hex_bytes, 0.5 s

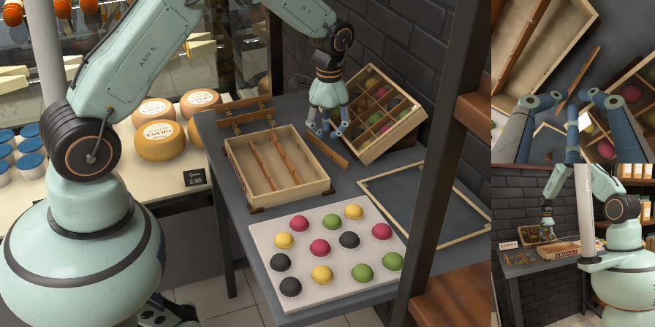R 157 674 980, 0 100 -1, 88 0 48, 19, tips 0 -17 146, 15 9 147, -15 9 147. Base. Camera 732, -4 61 79, 100 7 0

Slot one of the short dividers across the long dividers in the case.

7F9811809800800800DD9800800800800800800800800800800800800
